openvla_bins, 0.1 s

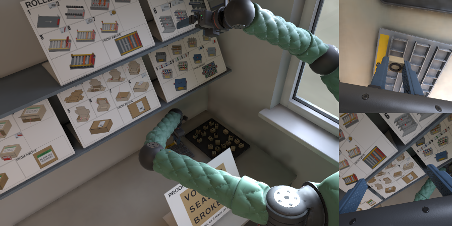R 83 -293 1059, -59 -1 81, 81 3 59, 110. L 44 170 1865, 5 74 67, 54 54 -64, 25. Base. Camera 1442, -5 -74 -67

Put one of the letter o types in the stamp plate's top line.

128 128 128 128 128 128 255 128 131 131 128 128 128 1 128 128 128
